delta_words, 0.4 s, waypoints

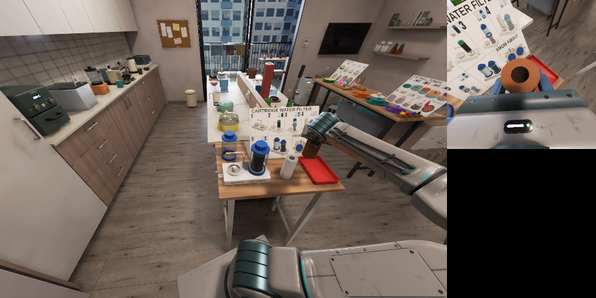R 407 378 539, 44 64 63, 82 -1 -57, 57. Base. Camera 622, 0 63 78, 100 0 0

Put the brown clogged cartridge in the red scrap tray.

R right 104 down 95 away 24 tipaway 3 cw 11 tipright 2 close 10 B500500500
